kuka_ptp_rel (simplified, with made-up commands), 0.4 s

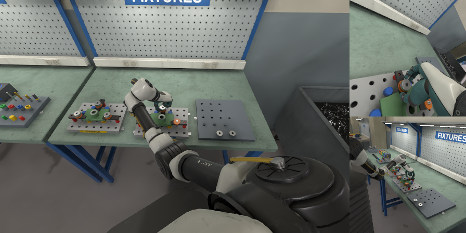R joints 37 -8 63 -42 -92 76, 571 -260 949, 0 1 -100, 24 -97 -1, 38, tips 16 20 125, 24 73 126, 6 73 126, -10 40 60, -21 40 53. Torso joints 437. Base. Head -30 50. Camera 60 -41 1535, 56 -32 -77, -50 -87 0

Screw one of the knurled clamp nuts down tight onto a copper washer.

PTP_REL {A1 -9.18, A2 6.38, A3 19.56, A4 25.72, A5 12.22, A6 -47.39}
GRIP(38.1)
SET_thumb({thumb_x -0.8, thumb_y 1.0, thumb_z 0.0})
SET_index({index_x -0.3, index_y -1.3, index_z 0.0})
SET_ring({ring_x 0.1, ring_y -0.1, ring_z 1.3})
SET_little({little_x 0.2, little_y 0.1, little_z 1.6})
